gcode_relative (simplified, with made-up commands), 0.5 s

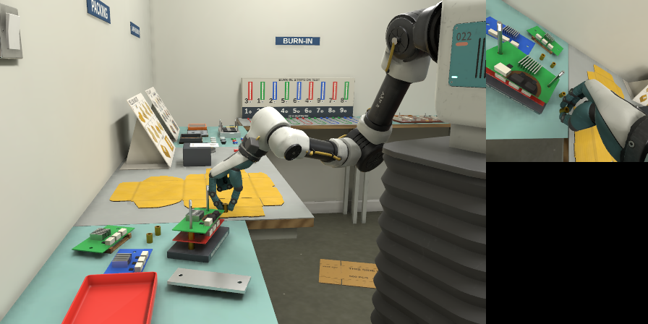R 372 -397 859, -1 0 -100, 77 -64 0, 7, tips 15 35 124, 23 57 125, 6 56 125, -10 41 60, -22 40 54. Base. Camera 757 499 1190, -42 -88 -22, -90 43 0

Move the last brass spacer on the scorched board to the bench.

G91 G1 X-0.8 Y-0.2 Z-33.8 A0.0 B0.0 C0.0 S0.0
